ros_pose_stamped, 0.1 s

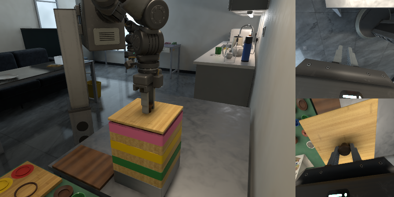R 84 -560 286, 0 0 -100, 77 64 0, 33. L 329 330 222, -1 0 -100, -90 -44 1, 16. Base. Camera -142 -1082 548, 36 85 -38, 92 -40 -1
right_pose: {position: {x: 0.0837, y: -0.5599, z: 0.2858}, orientation: {x: -0.427, y: -0.904, z: 0.000, w: 0.000}}
right_gripper: {position: 0.0331}
left_pose: {position: {x: 0.3287, y: 0.3296, z: 0.2217}, orientation: {x: 0.848, y: -0.531, z: -0.002, w: 0.003}}
left_gripper: {position: 0.0164}
base: {forward: 0.0000, left: 0.0000, turn_left: 0.000}

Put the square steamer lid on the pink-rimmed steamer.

right_pose: {position: {x: 0.0837, y: -0.5600, z: 0.2837}, orientation: {x: -0.427, y: -0.904, z: 0.000, w: 0.000}}
right_gripper: {position: 0.0000}
left_pose: {position: {x: 0.3288, y: 0.3299, z: 0.2216}, orientation: {x: 0.848, y: -0.531, z: -0.002, w: 0.003}}
base: {forward: 0.0000, left: -0.0002, turn_left: 0.000}
